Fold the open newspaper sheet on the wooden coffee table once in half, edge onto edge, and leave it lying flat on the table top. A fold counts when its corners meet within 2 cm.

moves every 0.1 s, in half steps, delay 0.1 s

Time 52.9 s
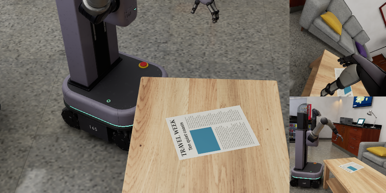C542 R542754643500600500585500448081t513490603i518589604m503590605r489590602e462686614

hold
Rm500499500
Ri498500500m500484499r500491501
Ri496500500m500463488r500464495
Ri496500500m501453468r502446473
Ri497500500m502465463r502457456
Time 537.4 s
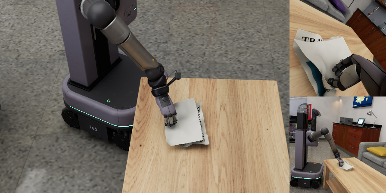C542 R508818565510599505529502404016t511516604i518545605m504543604r490539601e452714584

hold
Rt499496500
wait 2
R498506500508498502500
R500504500516498505500t500497500
R500504498524496507500
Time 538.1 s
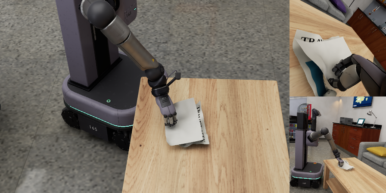C542 R508818565509599508530505405016t511515603i518544605m504543604r490539602e453713585

R500504498526496508500
hold
R500502500
hold
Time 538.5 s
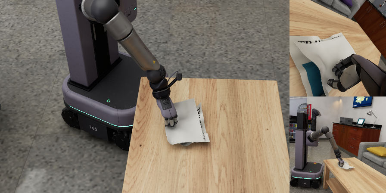C542 R508818564506598519531516406018t511513603i518544605m504543604r490539602e455710587

R500502502502500500500
hold
hold
hold
Rt500502500
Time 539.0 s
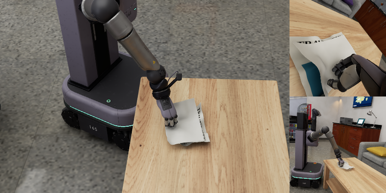C542 R508818565506598519531517406018t511514603i518545605m504543604r490539602e456710587

Rt500500501
Rt500498500
hold
Rt500497500
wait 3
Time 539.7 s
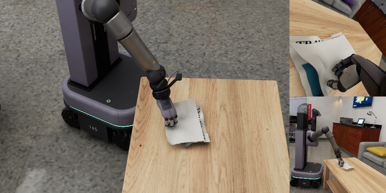C542 R508818565506598519531517406022t509509605i518545605m504543604r490539602e456710587

Rt500499500
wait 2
Rt500501500
Rt500500501
Rt499499501
Rt499498501
Rt499497501
Rt499496500
Rt499495500
Rt499495500
Rt499496500
Rt499496500
Rt499495500
Rt499495500
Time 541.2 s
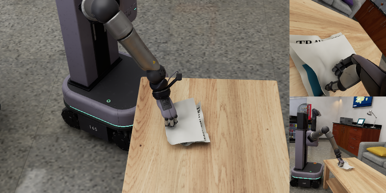C542 R508818565506598520531517406029t508502605i518544605m504543604r490539602e456710587

Rt499494499
Rt499492498
Rt499491498
hold
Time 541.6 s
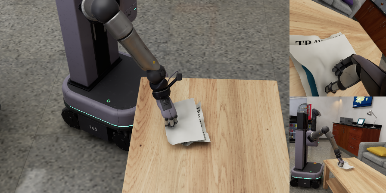C542 R508818565506598520531517406032t507499605i518544604m504542604r490539602e456710587

Rt500494499
Rt500492498
Rt499491498
hold
Rt499491497
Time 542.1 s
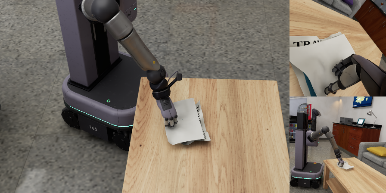C542 R508818565506598520531517406033t506496604i518543604m504542604r490539602e456710587

Rt500490497
Rt500492498
hold
Rt500493498
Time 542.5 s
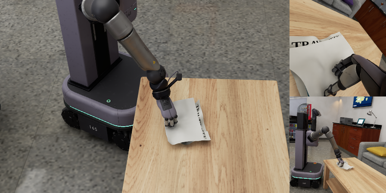C542 R508818565506598520531517406036t506494604i518543604m504542604r490539602e456710587

hold
hold
hold
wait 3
R500498500
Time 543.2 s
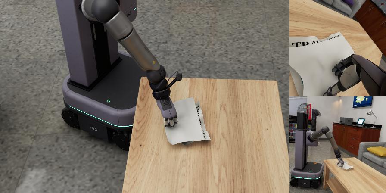C542 R508818565506598520531517406043t506487602i518543604m504542604r490539602e456710587

R500494500
R500488500
R500484500
R502476502
R500472502
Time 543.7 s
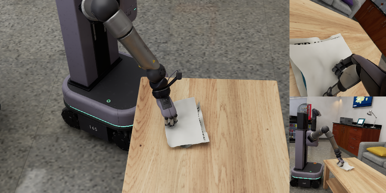C542 R508816565506598520531517406045t506487602i518545605m504545605r490539602e455708588

R500464502
R500460502
R502462502496502502500
R500474502
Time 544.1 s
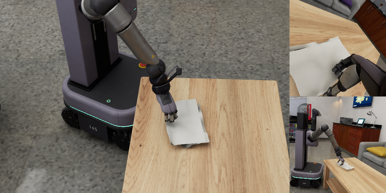C542 R508810565506598519531517406045t506487602i518545605m504545605r490539602e455704591

hold
hold
hold
hold
R500490504494502502500t506518503i500518501m499520500r499520502
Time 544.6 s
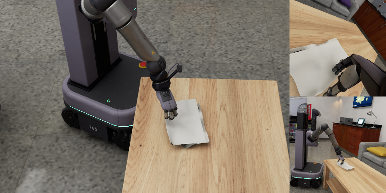C542 R508809565505598518530516406045t506487602i518545605m504545605r490539602e455702592

R502478506490506501500t507511503i500534501m500533500r499537501
R501468512482510503500t506502502i500537500m500536500r500541500
R501464520478512503500
R502466532476512505500m500511499r501514498
